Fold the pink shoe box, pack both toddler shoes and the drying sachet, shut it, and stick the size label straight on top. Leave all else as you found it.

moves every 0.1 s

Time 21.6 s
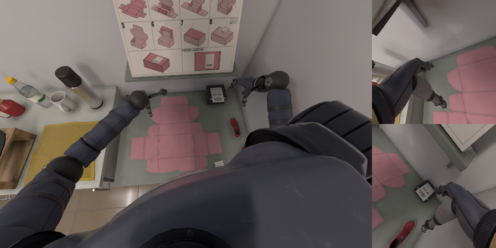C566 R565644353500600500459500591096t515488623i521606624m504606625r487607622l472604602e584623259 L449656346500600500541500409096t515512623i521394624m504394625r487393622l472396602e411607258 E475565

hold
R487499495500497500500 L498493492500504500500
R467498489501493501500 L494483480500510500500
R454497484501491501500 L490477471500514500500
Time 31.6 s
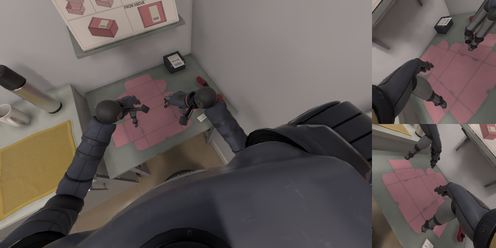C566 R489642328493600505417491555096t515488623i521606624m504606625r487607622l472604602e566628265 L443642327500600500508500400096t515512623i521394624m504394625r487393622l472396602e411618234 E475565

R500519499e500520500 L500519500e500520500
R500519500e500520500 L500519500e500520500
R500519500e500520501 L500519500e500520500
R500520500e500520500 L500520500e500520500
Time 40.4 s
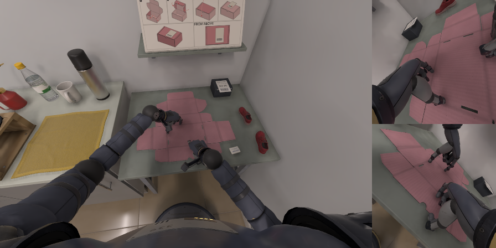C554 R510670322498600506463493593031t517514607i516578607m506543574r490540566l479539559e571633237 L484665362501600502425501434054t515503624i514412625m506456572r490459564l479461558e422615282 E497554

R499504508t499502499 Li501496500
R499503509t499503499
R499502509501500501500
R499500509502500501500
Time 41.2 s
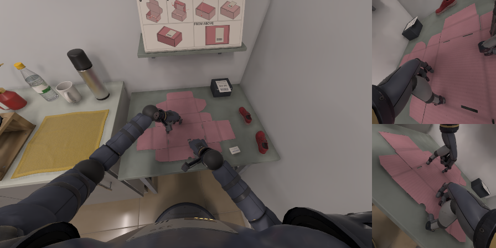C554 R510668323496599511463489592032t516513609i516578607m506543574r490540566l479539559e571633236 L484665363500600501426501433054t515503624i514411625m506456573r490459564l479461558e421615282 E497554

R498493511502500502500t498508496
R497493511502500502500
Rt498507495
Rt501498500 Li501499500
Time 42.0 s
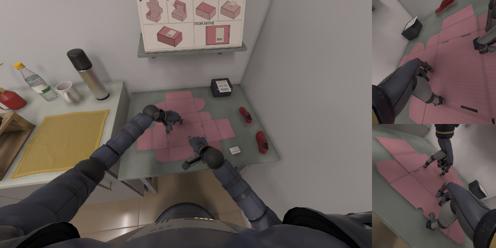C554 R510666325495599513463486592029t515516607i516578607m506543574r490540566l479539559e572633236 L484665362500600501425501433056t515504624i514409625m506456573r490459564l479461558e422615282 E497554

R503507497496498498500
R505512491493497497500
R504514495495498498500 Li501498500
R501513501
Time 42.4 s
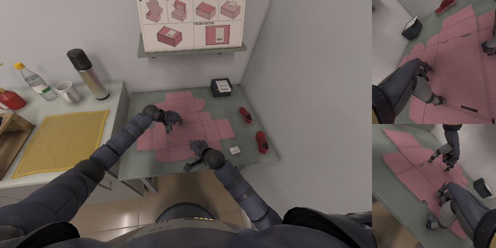C554 R511670322497600507460492591029t515516607i516578607m506543574r490540566l479539559e574633236 L484665362500600501425501433056t515504624i514409625m506456573r490459564l479461558e422615282 E497554

R499509504
Rt501500500
L496524496499500500500
hold
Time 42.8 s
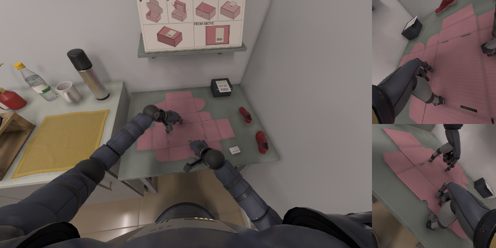C554 R511670322497600507460493591029t515516607i516578607m506543574r490540566l479539559e574633236 L484665362500600501426501433056t514504624i514409625m506456573r490459564l479461558e422615282 E497554

hold
R499505507
R498504510
R498504511t501499500
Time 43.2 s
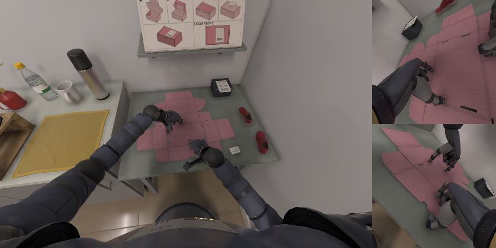C554 R511670323497600506460493591029t516516607i516578607m506543574r490540566l479539559e573633238 L484665362500600501426501433056t514504624i514409625m506456573r490459564l479461558e422615282 E497554

R499504510 L495524496
R499504509
R499503509
R498503509t499502499
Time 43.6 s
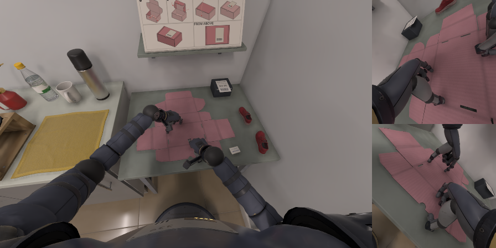C554 R511670325498600506460493591032t517513608i516578607m506543574r490540566l479539559e573633239 L484665362499600501426500433056t514503624i514408625m506456573r490459564l479461558e422615282 E497554

R498502509501500501500t499503499
R499500509502500501500t499504499
R499499509503500501500t499505498
R498498509t498506498
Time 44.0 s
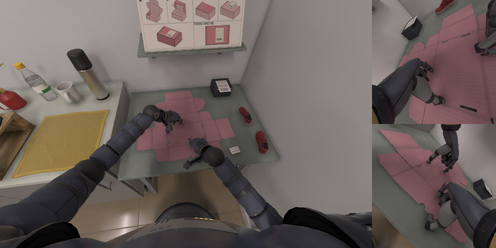C554 R511669325497600508460491591033t518513608i516578607m506543574r490540566l479539559e573633239 L484665362499600501426500433056t514503624i514408625m506456573r490459564l479461558e421615282 E497554

R498497509502500501500t497507497
R498495510502500501500t497507497
R497494510502500501500t498507496
R497493511503500502500t498507496
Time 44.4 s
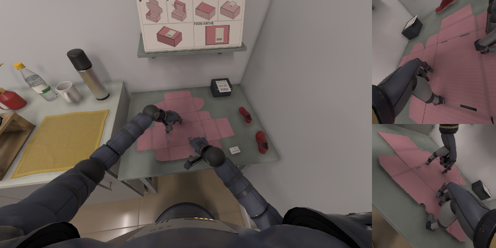C554 R511667325496599511460489591031t516514608i516578607m506543574r490540566l479539559e573633238 L484665363499600501426500433055t514503624i513408625m506456573r490459564l479461558e421615282 E497554

R497493511
R497495510t499507496
hold
hold
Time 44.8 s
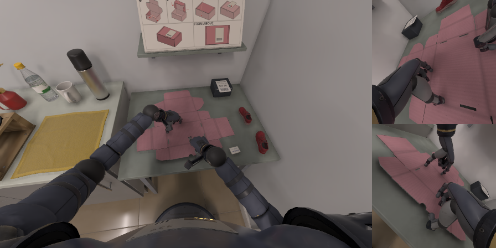C554 R511666326495599512460487591030t515516608i516578607m506543574r490540566l479539559e574633238 L484665363499600501426500433056t514503624i512407624m506456573r490459564l479461558e421615282 E497554

R497492510504499502500t500506495
R498485512507498503500
R497482516508499504500
R496482520507500504500
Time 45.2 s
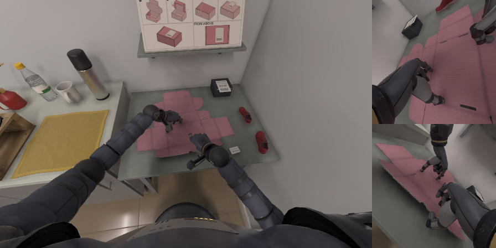C554 R511660328490597520459477588027t516518606i516578607m506543574r490540566l479539559e576632238 L483666363499600501426500433056t513502624i512406624m506456573r490459564l479461558e421615282 E497554

R494482525507500504500 L497524495
R493485530507500503500
R494494535506500503500t499501498
R497502538504500502500t499498499 Li503502501
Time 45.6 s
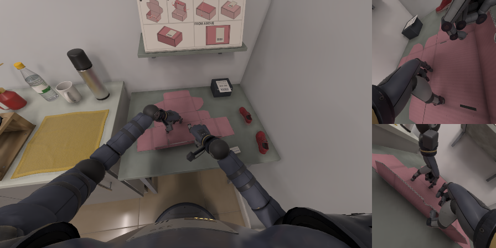C554 R509654339486595529460468586024t516522605i516578607m506543574r490540566l479539559e575632243 L484665362499600501426500433057t514503624i513406624m506456573r490459564l479461558e422615282 E497554

R499504539503500501500t499497500
R500506539t499496500
R501512537t499496500
R501516534t499496500 Lt501494500i502503501
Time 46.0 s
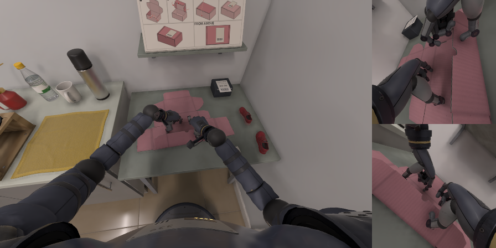C554 R509656352486594531460466585027t516519606i516578607m506543574r490540566l479539559e573631254 L484665363499600501426500433057t514503624i512406625m506456573r490459564l479461558e422615282 E497554

R501512522 Lt501493500i502504501m500500499r500500499l500500499
R503504507500501501500t498495502i499503503 Lt501493501i503504501m500500498r500500498
R515499491499503502500t498495502 Lt501495501i503504501
R528494478498505504500t496494504i499503505
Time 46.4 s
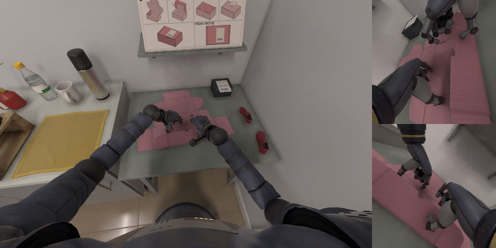C554 R512657354485594531462466586033t516513608i515580610m506543574r490540566l479539559e574631254 L484665362499600501426500433057t514503624i512406625m506456571r490459563l479461557e422615282 E497554

R529492472498505504500t497495505i500502504 Lt501495501i503503501
R526494474499504503500t497495506i500503505 Li503502501m500500501r500500501
R523497478499504503500t499496507i500503505
R521499482499504502500t501500504i500503505 Lt501495501l500500501
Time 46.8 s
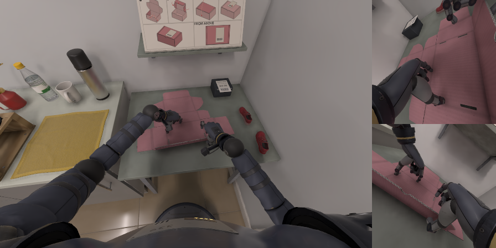C554 R525653340482593531471465589043t513506616i515585617m506543574r490540566l479539559e583630240 L484665362499600501426500433057t514503624i512406625m506456571r490459563l479461557e422615282 E497554

R521500490500504502500t502500506i500504506 Lm500500501
R521500498501504502500t502500504 Li503501501r500500501
R520500503501505502500t501497506i500504506
R520501505501505501500i500502504 Lm500500501
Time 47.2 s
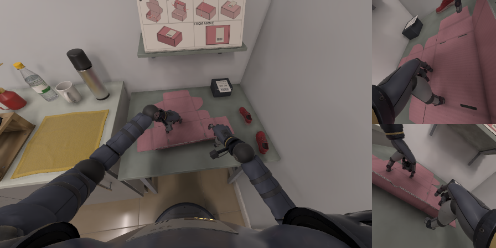C554 R534653339481592534478463590047t515504623i515591625m506543574r490540566l479539559e587628233 L484665362500600501426501433057t514503624i512406625m506456572r490459564l479461558e422615282 E497554

R520501505501505501500t499496502i500503502 Li503502501
R518501505501504502500t501496501 Lt501493501i503504501m500500499
R511501504501503501500 Lt501492501m500500498r500500498l500500499
Rt500499500 Lt501491501i503505501m500500497l500499498
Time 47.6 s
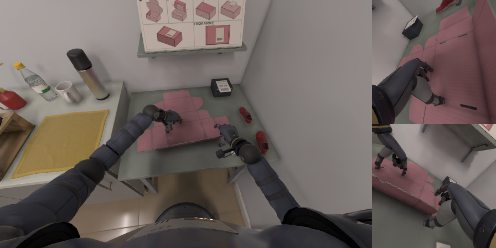C554 R540652339481591536484461591053t515500625i515593625m506543574r490540566l479539559e589627230 L484665362500600501426501433057t514503624i512406625m506456571r490459563l478461558e422615282 E497554

R500502503 Lm500500497r500500497
Lt501492501l501499498
hold
Lt501493501i503505501
R496503503499499499500t500503500i500498500 Li503504501
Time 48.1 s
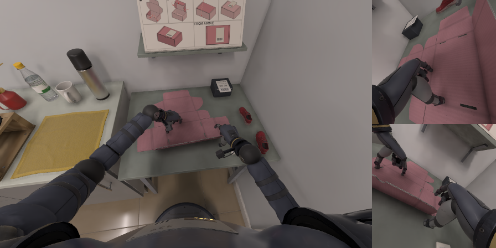C554 R540653339482591536484461591052t515501624i515593625m506543574r490540566l479539559e589627229 L484665362499600501426500433057t514503624i512406625m506456569r491459561l479460555e422615282 E497554

R489505502499497498500t501509501i501491501m500500498r500500499l500500499
R484506501499496498500t500503499i500496497m500501500r499500500l501500500 Lt501494501m500500501r499500501l500501501
R483506500499496498500t500503498i500498499m500500501
R483506500499496497500t500509499i500492500m500500499r500500499l500500499
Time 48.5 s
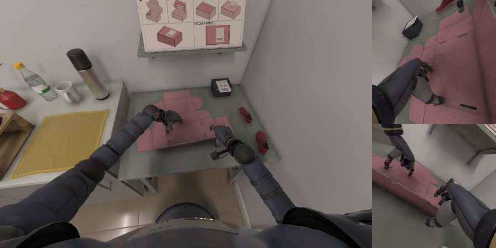C554 R535654339482592535478462590044t515506624i515587624m506544574r490540566l479539559e588628231 L484665362499600501426500433057t514503624i512406625m506456569r490460562l479460556e422615282 E497554

R483506500500496497500t500499498i500501498m500500501r500500501l500500501 Lm500500501
R484505501500496498500t500500493i500499492r500500501l500500501 Li503503501
R484506500499495498500m500500501
R483506500499495497500t500502492i500498492
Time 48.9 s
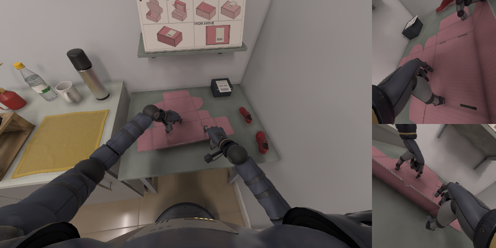C554 R527656337484593533469463588039t515509617i515584617m506544575r490540566l479539560e585629233 L484665362499600501426501433057t514503624i512406625m506456570r490460562l479461556e422615282 E497554

R483506501499496497500t500505492i500496494
R483506501499496497500t500509498i501492499m500500498r500500498l500500498 Lt501493501i503504501
R483505501499496498500t500503496i500498496m500500499r500500499l501500500
R481502506499495498500t500505499i500496499l500500499 Lm500500499
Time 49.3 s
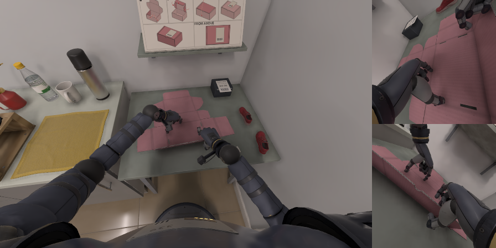C554 R520658336486594532464465586029t515516612i516577613m506544573r490540565l479539559e582630236 L484665362500600501426501433057t514503624i512406625m506456570r490460562l479461556e422615282 E497554

R477497514500494499500t501512497i502489497m500500498r500501498l500501498
R478494523500495500500t500499500i500501500m500500501r500500501l500500501
R484494532t501504499i501496497m500500499r500500499l501500499
R490498537499500500500t501495496i500505496m500500502r500500502l500500501
